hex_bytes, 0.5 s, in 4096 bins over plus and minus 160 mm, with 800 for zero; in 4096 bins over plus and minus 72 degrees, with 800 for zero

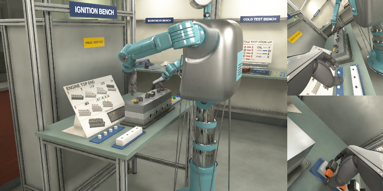R 104 493 1977, 0 100 0, -88 0 47, 44, tips 15 6 124, 15 87 126, 6 43 75. L -56 307 1274, 0 100 0, 3 0 -100, 32, tips 16 -23 124, 24 -70 125, 6 -70 125. Base. Camera 572, 0 25 97, 100 0 0

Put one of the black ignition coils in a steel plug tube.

800800842800800800A0A8018547FB8017C5801800800800800800800800800800AA7800800800800800800800800800800800800
